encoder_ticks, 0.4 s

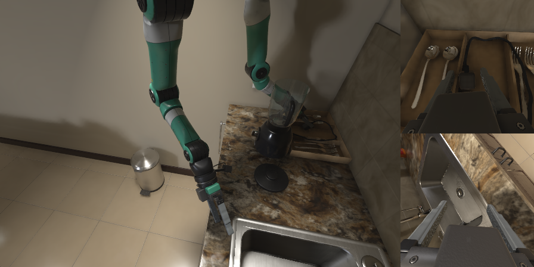R joints 17 -27 101 -1 -33 94, 262 -283 309, 64 -21 -74, -70 26 -67, 80. L joints 54 3 51 67 -11 -75, 268 498 249, 58 50 -64, 65 -76 1, 52. Torso joints 608. Base. Camera 382 -511 922, -50 54 -68, 74 67 -1
2243,1745,3199,2033,1678,3113,80,2667,2077,2633,2809,1917,1196,52,608,0,0,2048

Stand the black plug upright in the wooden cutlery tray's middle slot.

2244,1746,3199,2033,1677,3112,80,2664,2116,2545,3049,1931,952,52,608,0,0,2048
